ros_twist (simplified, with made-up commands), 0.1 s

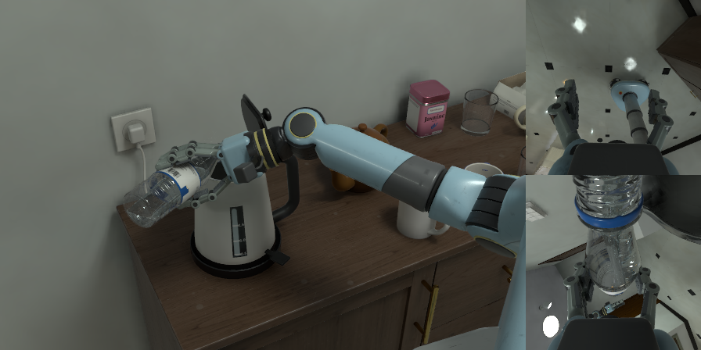R 616 -385 252, 80 51 -32, -42 9 -90, 61. L 614 241 252, 0 0 -100, 0 -100 0, 104. Camera 118 247 849, 37 -71 -59, -89 -45 -3

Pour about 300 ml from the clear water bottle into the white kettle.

right_twist: {linear: {x: -0.002, y: 0.001, z: 0.005}, angular: {x: 0.08, y: -0.03, z: 0.00}}
right_gripper: {position: 0.059}
left_twist: {linear: {x: 0.000, y: 0.000, z: 0.000}, angular: {x: 0.00, y: 0.00, z: 0.00}}
left_gripper: {position: 0.104}
